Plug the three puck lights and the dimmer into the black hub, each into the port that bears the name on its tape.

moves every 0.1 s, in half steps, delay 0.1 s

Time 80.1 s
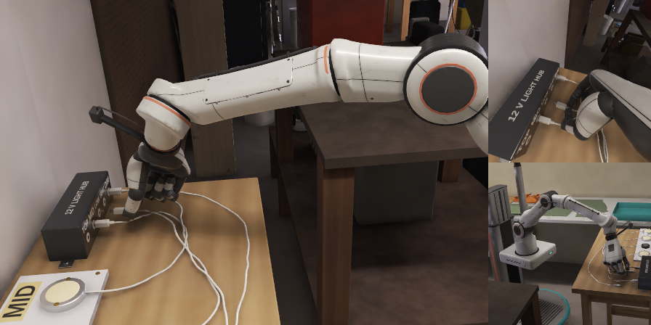C525 R437622453460590485501517599000t525552655i526577657m509564589r486561580l469560572e564544395

R489496504500488500500
R491496503499490503500
R492496501499494503500
R492498501
R491498499
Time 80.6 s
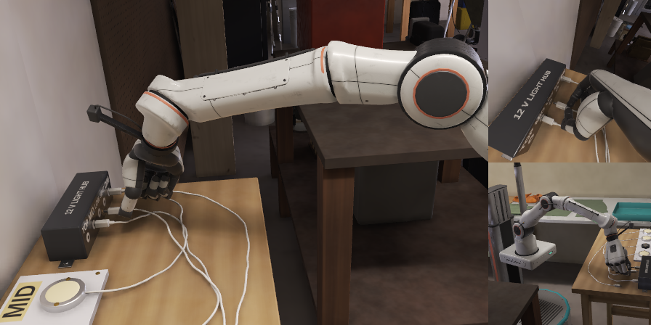C525 R433622454461590481492518598000t525552655i526577657m509564589r486561580l469560572e562547397

R493498498
R491496499
R491498499
R489498498
R486494497t501506497i501493496
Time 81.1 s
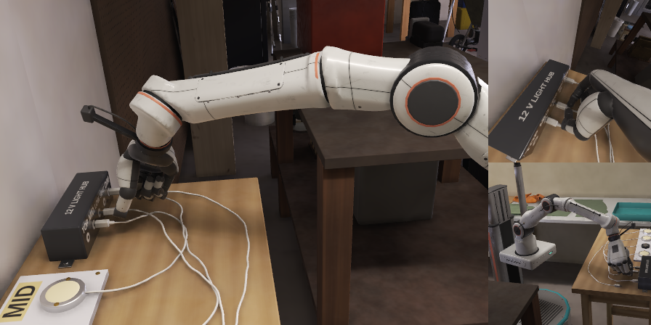C525 R431622454461590481492518598000t524552655i526577657m509564589r486561580l469560572e560550398

R485496495t502507497
R483498496t502509496i502491495
R485498495t503511495
R485496495i502490495
R487500499t506513494i502489494
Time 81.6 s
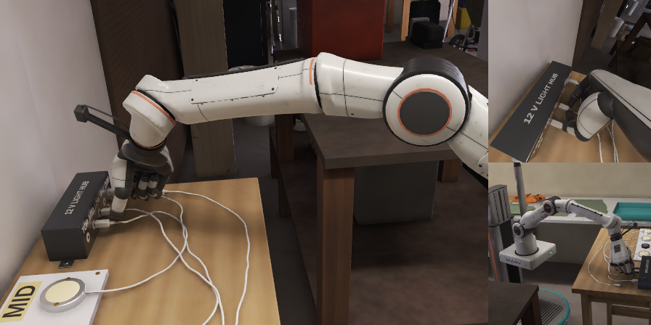C525 R428621453461590481493518598000t521550655i526577657m509564589r486561580l469560572e558553398

R490502502t505512495
R501502502
R508500499
R515500499
R516500498
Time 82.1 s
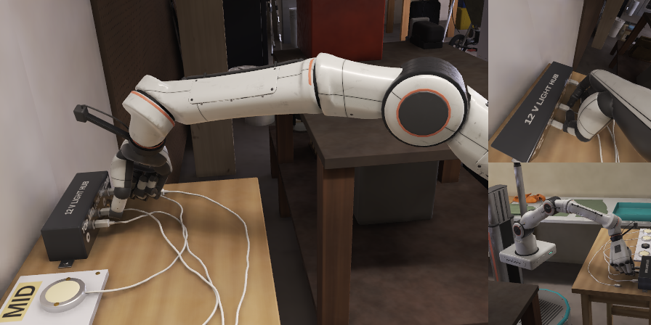C525 R428622453460590481492518598000t521550655i526577657m509564589r486561580l469560572e559551398

hold
hold
Rt502510495i502491495
Rt501507497i501494497
Rt501506497
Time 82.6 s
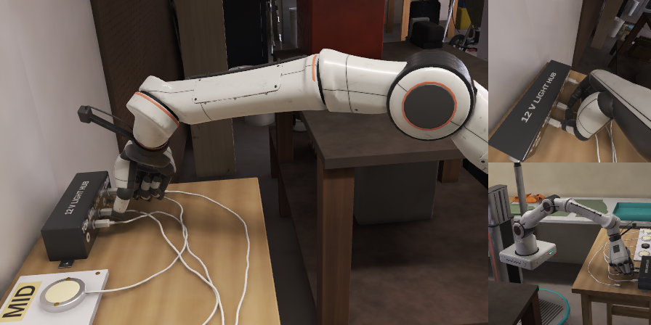C525 R430622453461590481492518598000t524551655i526577657m509564589r486561580l469560572e560550398

hold
R499498498
R494496496
R487494494
R483494494t502508497i501493497
R483496494t503509496i502492496
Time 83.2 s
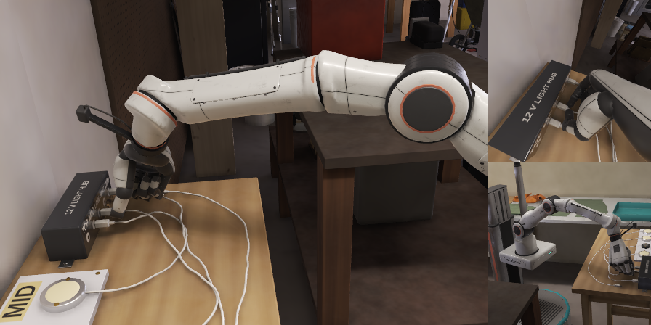C525 R429622453461590481493518598000t522551655i526577657m509564589r486561580l469560572e558552398

R489498493t504511495i502491495
R492502495t506512495i502490495
Rt506513495i502489494
R492504496
R493504498t507513494
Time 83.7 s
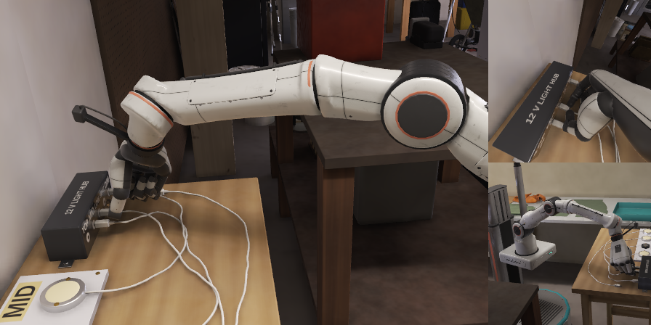C525 R427622453460590481493518598000t520550655i527577657m509564589r486561580l469560572e557553398

R494502500
R494500500
R494500500
R494498500
R494496500
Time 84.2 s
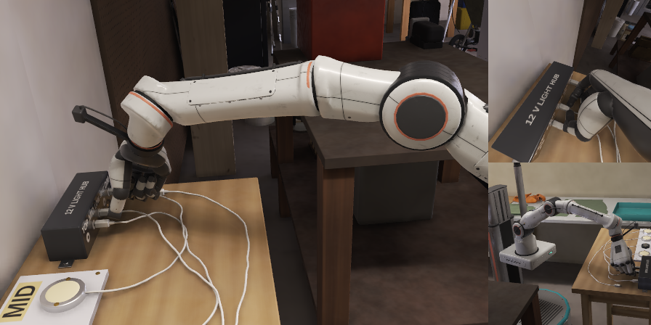C525 R427622454460590481492518598000t520550655i527577657m509564589r486561580l469560572e557554398

R493494498
R494492496
R493492494
R498494494t509513495
R507496495
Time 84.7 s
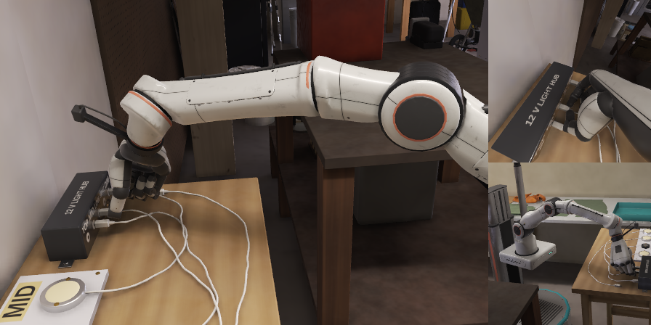C525 R427622454461590481492518598000t520550655i527577657m509564589r486561580l469560572e557553398

R514498497
R516498498
R515498499
hold
hold
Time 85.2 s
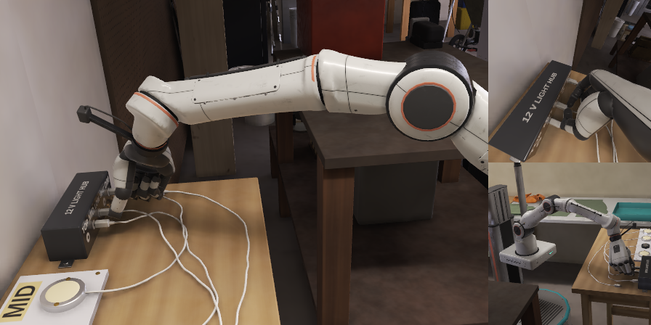C525 R430622453460590481492517598000t527551656i527577657m509564589r486561580l469560572e560550397

Rt501508496i501492496
R503498501t499505497i500494497
hold
hold
R504498500t499505498
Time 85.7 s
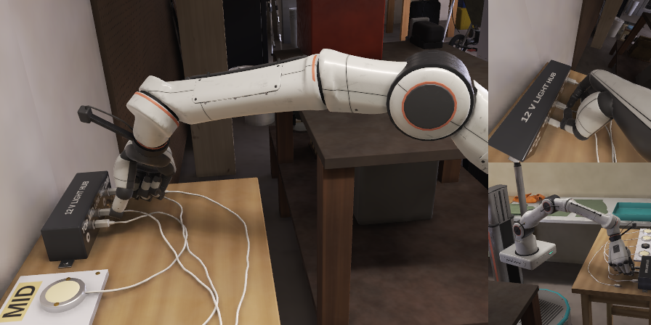C525 R430622453461590481492518598000t526552655i526575657m509564589r486561580l469560572e560550398

hold
hold
R503498501
hold
R500498500
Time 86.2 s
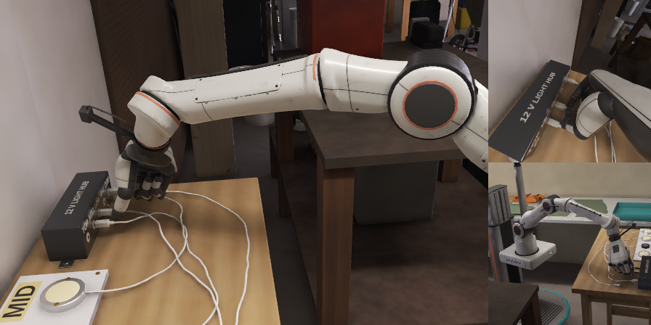C525 R430622454461590481492518598000t525554654i527574656m509564589r486561580l469560572e560550398

R496498500t500501500i500499500
R491498499t500499500i500501500
R495498498t501498500i500502500
R501496497t501497500i500503500
R506496498t501496500i499503500
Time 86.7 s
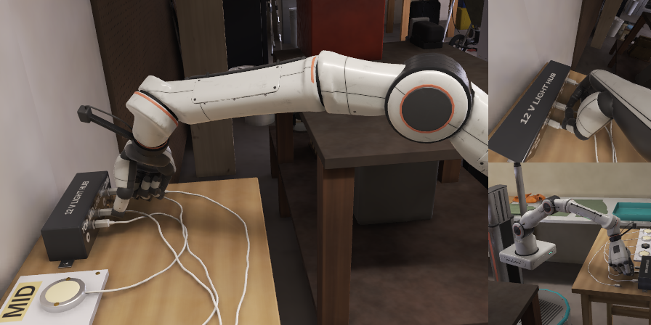C525 R430622454461590481493518598000t524553654i527575656m509564589r486561580l469560572e559550398

R511494500t501493501i499508500m500499502r500499502l500499502
R518486502t500491500i498511500m500501505r500496505
R524474508t500495500m500499507r500497509l501497507
R532472524504500499500t499498500m500500508r500499506l502496506
R541478542506500498500m500500508r500500504l501498507
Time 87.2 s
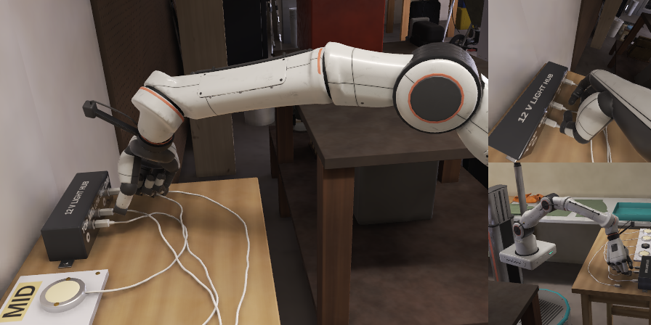C525 R433619455460590481492517598010t525544654i525588656m509564595r486557586l469557577e563546398

R547486564508500499500m500500505r500500503l501499505
R553494579510500498500m500500503l500501504
R551502581512502498500m500500503r500500503l500500503
R547508574513502500500r500500503
R536520557513502500500m499500502r500500503
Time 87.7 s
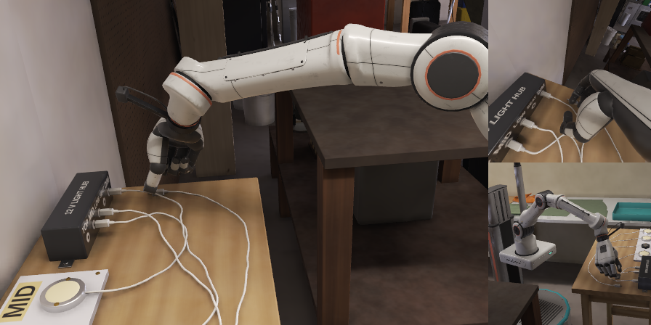C525 R446617475462592490493508599010t524545655i525588656m509563602r486557591l469556584e570541402

R528532541512502498500m499499502
R517530522510500498500l501500500
R510524511506500500500
R505510502m500499501
R502502499502502499500
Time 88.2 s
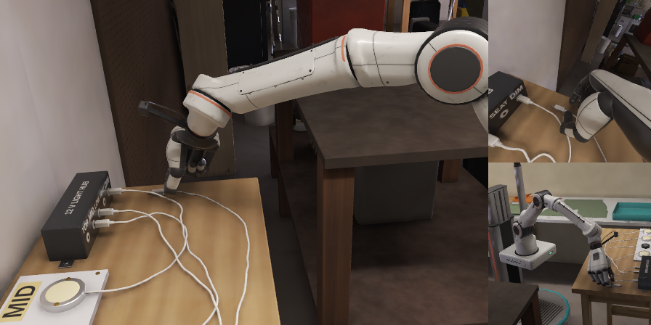C525 R451624483462593496493501600009t524545655i525588656m509562604r486557594l470556584e571541404

hold
hold
R502498499
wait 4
R495510498500498500500t500505500i501495500
R490520497500496500500
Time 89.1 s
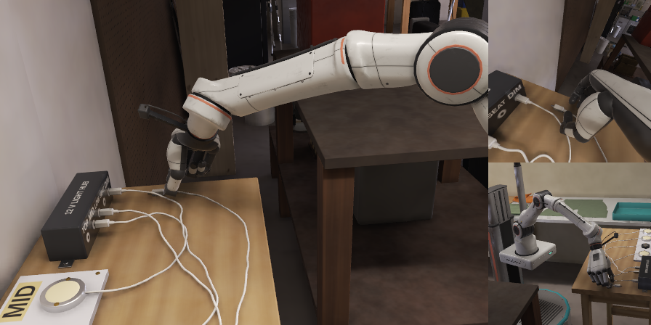C525 R451625483463593497494500600009t524545655i525588656m509562605r486557594l470556584e570541404

R493520498
R497510499t500503500i500495500
Ri500495500
R502502499t500502500i500495500
Rt500503500i501495500
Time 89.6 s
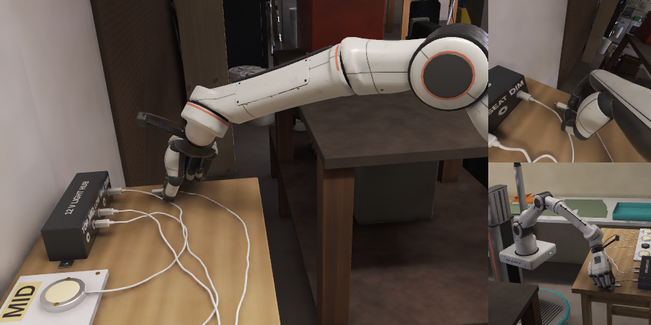C525 R449628483463593497492500600000t525550655i526582657m509561605r486557594l470556584e569543404

Rt500503500i501495500
Rt500504500i501495500
Rt500501499i500498499
Rt500506497i500494496m500500497r500500497l500500498
Rt501510495i502490494m500500495r500500496l501500496
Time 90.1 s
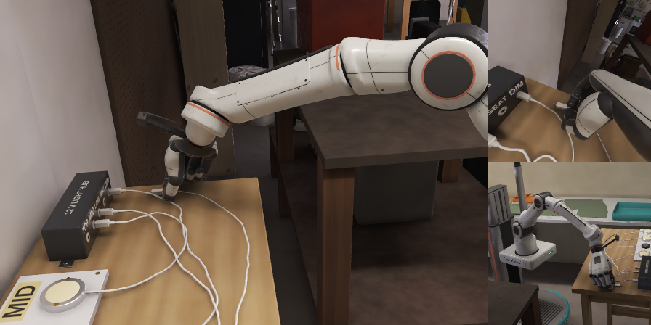C525 R449628483463593497492500600000t525552655i526578657m509561605r486557594l470556584e569543405

Rt501512495i502489494r500500496
Rm500500495r500500496l501501496
Rm500500496r500500496l501501496
R502500499m500500496r500500496
R502492499m500500496r500501496l500501497
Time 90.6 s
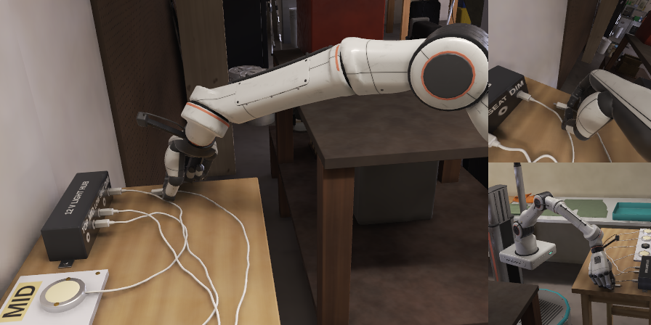C525 R449628483463593497492500600000t524552655i526578657m509562597r486557587l470557578e569543404

R502482499m500500496r499501496l500501497
R502464495503500501500t501508497i502491496m500500496r499501496l500501497
R500452487504502500500t501505498i501494497m500500496r499501496l500501497
R494452468504502500500m500501497
R488460445507504502500t501506497i501494496r500502498l500501498
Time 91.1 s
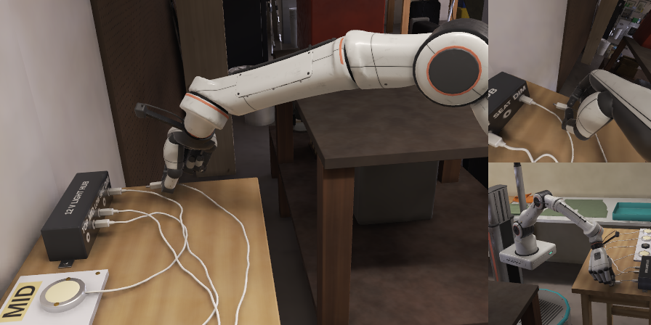C525 R449621481462593499493498600000t524552655i526578658m509562591r486558581l469558574e571540402

R484474423507504502500t501507497i502493496m500502498r500502499l500501499
R482492411506504500500t501508496i502492495r500502499
R480500405506504500500t501509496i502491495r499502499
R478500406507504502500t501510495i501490494
R479498403507504502500t502511494i502489493
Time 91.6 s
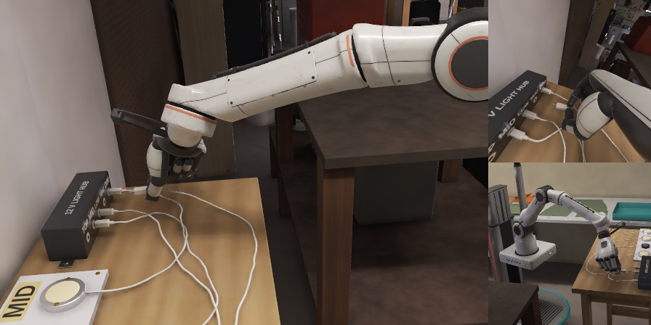C525 R444616459461592506497492600000t524552655i527578658m509564589r486561579l469559572e571536390

R480500407506504500500
R480500411506504500500
R485506425506502500500t502511495
R487516443504502500500
R492522460504502500500
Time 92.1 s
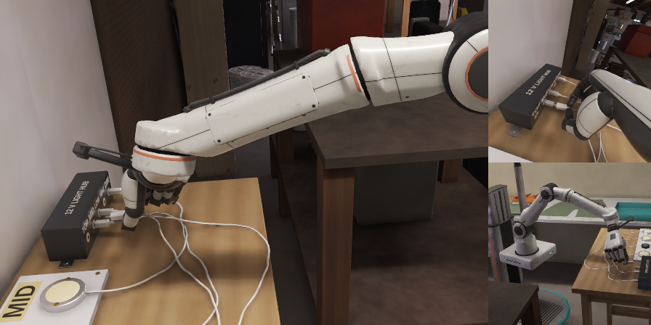C525 R439617437460591514500485599000t524552655i527578658m509564589r485561579l469559572e567537381

R496524478503502501500
R501518491503502501500t501510495i501490494
R502510499t501506497i500493496
R503502501t501505498i501494497
hold
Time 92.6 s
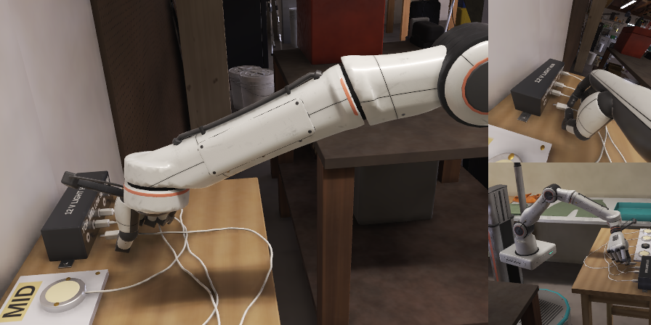C525 R437622432460590517502482598000t524552655i526578657m509564589r485561579l469559572e565539379

hold
R494498500
R487498499
R487498499
R489498498
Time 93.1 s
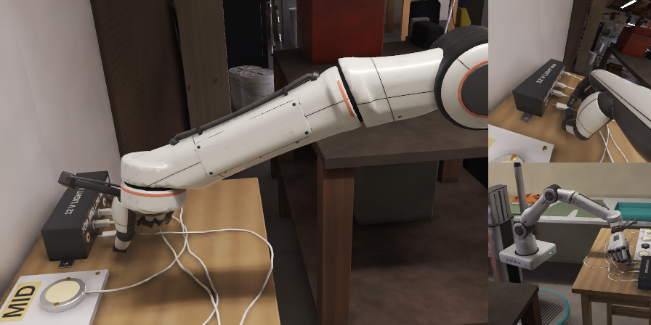C525 R436622432460590517502483598000t524552655i527578658m509564589r485561579l469559572e564540379

R491496499
R491496499
R492498501
R492500501
R491498499
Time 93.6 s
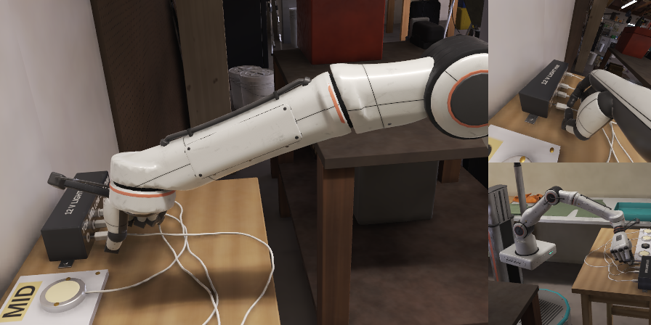C525 R432622432460590517502483598000t524552655i527578658m509564589r485561579l469559572e561543379

R490496497
R488494496t501506497
R485494495t502507497i501493496
R483496496t502508496i501491495
R483496494t503509496i502490495
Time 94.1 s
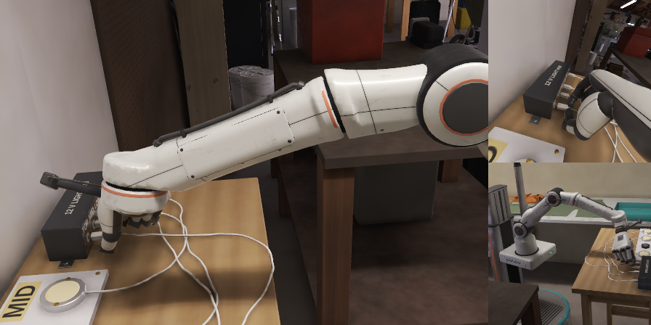C525 R430622432460590517503483598000t523552655i526579658m509564589r485561579l469559572e559545379

R483496494t503510495i502489494
R485496493500500500500t504511495i503488494
R487498499
R488500502t503511495
R496498501i501487493
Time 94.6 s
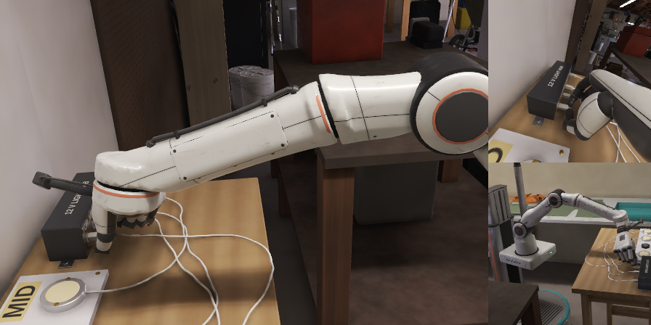C525 R428622432460590517504483599000t522552655i528579658m509564589r485561579l469559572e558547379

R507498502
R513498501
R515500501
R511498500t502511495i502490495
Rt500507497i501494497
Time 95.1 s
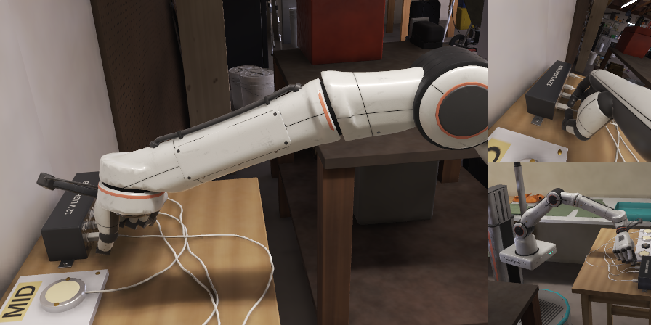C525 R430622432460590517503483598000t524552655i526577657m509564589r485561579l469559572e560545379

R504498500t500506497i501495497
hold
Rt501506497i501495497
Ri501495498
R501496502t501503498i501498499m500500502r500500501l500500501
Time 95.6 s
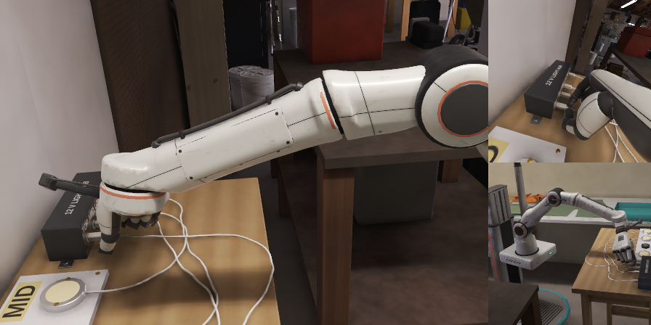C525 R430622432460590517503483598000t524553655i526576656m509564589r485561579l469559572e560545379

R494496502t500494501i499508500m500501505r501497504l501499502
R494498500t500486500i498518500m500498512r500499507l501498506
R496496500t500483501i497521500m500499509r500498508l501497507
R504498500t500486501i498516500m500499506r500499506
R513496501m500500507r500500503
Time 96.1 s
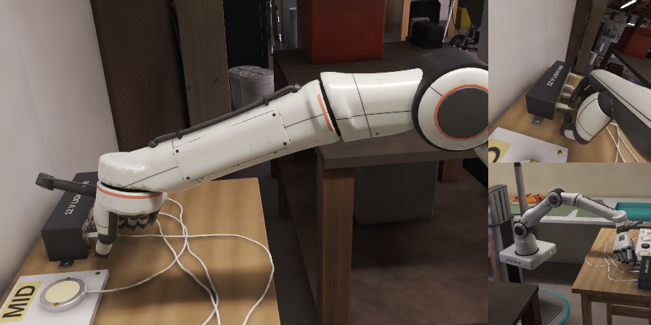C525 R430622432460590517503483598021t524537656i524596656m509563600r486558588l469556580e559545379

R515488501t500497499r500500503l501500502
R513474501r500500503l501500502
R517462505498500501500r500500503l501500502
R528452511496498500500r500500503l500500503
R541446525493496498500r500499502
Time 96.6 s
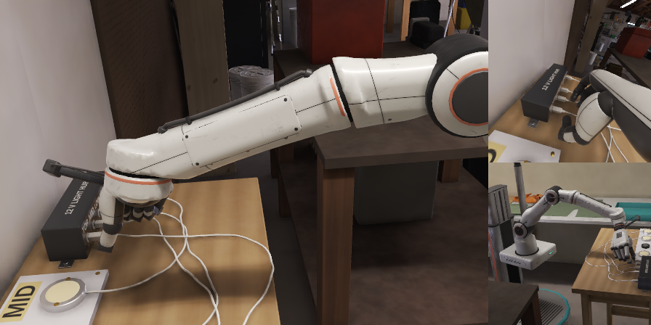C525 R434615433460590516502484599026t524533655i524599656m509562606r486558592l470556583e565540380

R557448543490496497500l500499502
R566458557486494497500r500499501
R570466563486494497500
R564472557489496498500l501500500
R555478550489496498500
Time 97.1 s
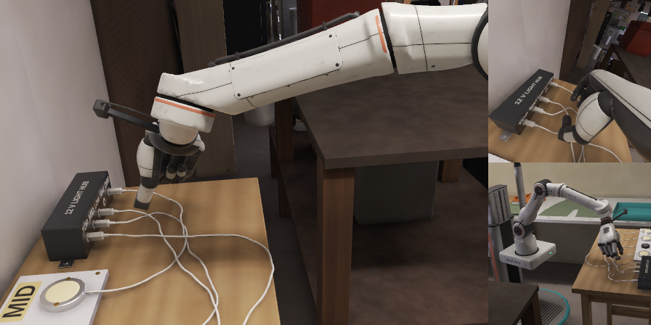C525 R450604447461592504497494600026t524534655i524599656m509562606r486557594l469555585e580528385

R542482538490496497500
R529486527493496498500
R519490516
hold
hold
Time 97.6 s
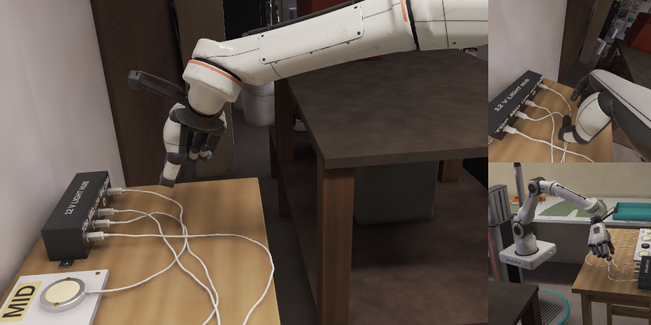C525 R457602453462593498494500600026t524534655i524599656m509562606r486557594l470555585e585526388

hold
R489498493t500507500i500495500
R474498488t500513500i501489500
R455500483i501488500
R442498477t500499499i500500499m500500499
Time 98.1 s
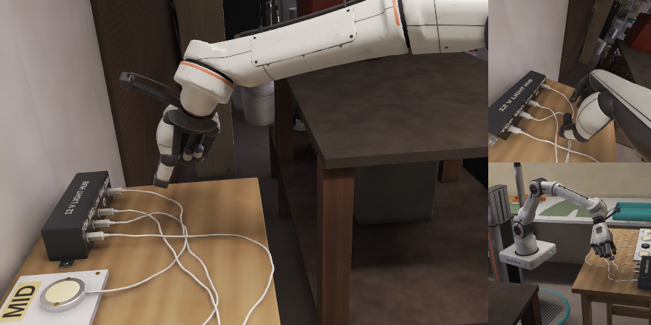C525 R452602451462593498495500600011t524544655i525590656m509562606r486557594l470555585e580528388

R427500470t501501498i501498498m500500497r500500497l500500498
R420506468500500500500t500497500i500497500m499500500r499500500l501500500
R430532473t500502501i500497501m500500501r500500501l500500501
R455556483t500503501i500497501r500500501l500500501
R482560492t500504499i500498499m501500500
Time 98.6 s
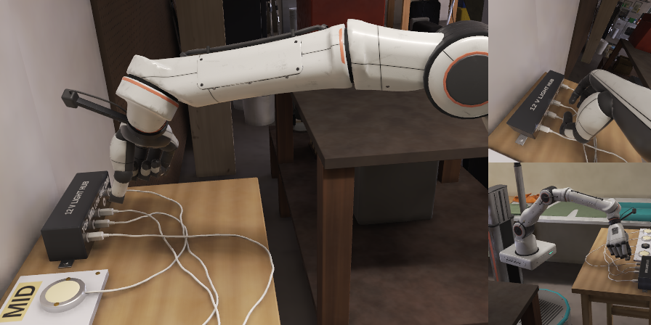C525 R434609444464593498495500600010t524544655i525588656m509562605r486557594l470555585e564541388

R497552499t501507497i501494497m500500496r500500496l501501497
R503538501t500499500i500500501m499500500r500500501l501500500
R503524503t500501500i500497500m499500500r500500499l500500499
R503510501t500498502i500502502m500500503r500500502l500500502
Rt500502500i500498499m500500501r500501500l500500501
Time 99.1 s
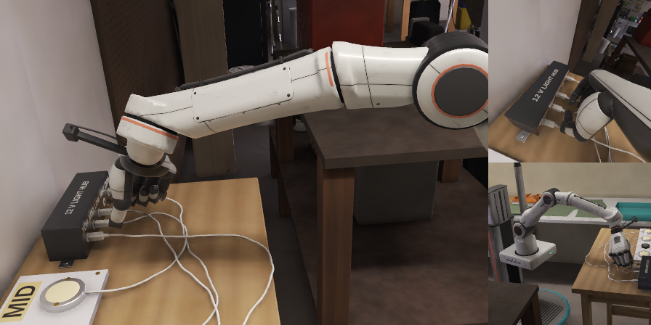C525 R433618443463593498495500600005t525547654i525585656m509562604r486557593l470556584e563543388

Rt500500501i500501501m500500501r500500501
Rm500500501
hold
R498500501
R494504500
R491512499
R490516497
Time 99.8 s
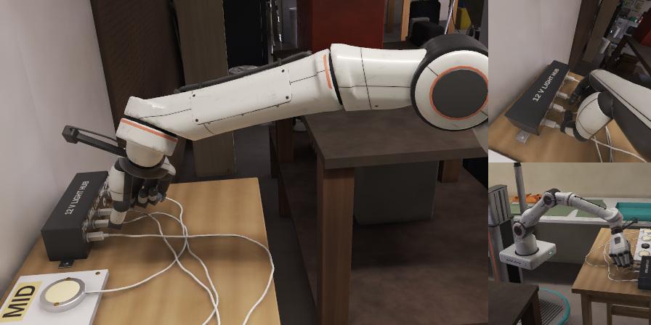C525 R432619443463593498495500600005t525547655i525586657m509561605r486557594l470555585e562544388

R493514498
R497506499
R501502502
hold
hold
